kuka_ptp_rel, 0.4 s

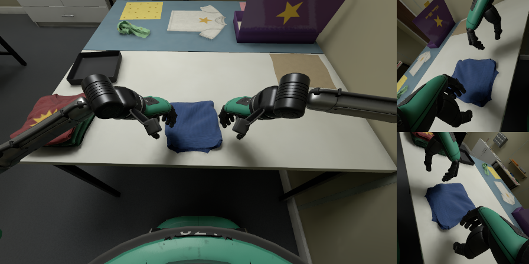R joints 78 61 -91 130 52 -57 41, 401 -102 875, -6 -5 -100, 80 59 -8, 42, tips 15 18 125, 21 75 125, 4 75 125, -12 76 122, -28 78 109. L joints 34 52 -44 130 45 -73 23, 402 105 875, -5 4 -100, -80 60 6, 42, tips 15 -18 124, 21 -75 125, 4 -75 125, -12 -75 122, -27 -78 109. Torso joints 258. Base. Head 0 51. Camera 121 0 1297, 54 0 -84, 0 -100 0

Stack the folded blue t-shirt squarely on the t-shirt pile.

R: PTP_REL {A1 0.53, A2 -5.24, A3 1.02, A4 -6.48, A5 2.11, A6 -0.06, A7 -1.89}
R: GRIP(41.7)
L: PTP_REL {A1 3.14, A2 -3.96, A3 -0.54, A4 -5.76, A5 0.23, A6 -0.82, A7 -1.69}
L: GRIP(42.1)
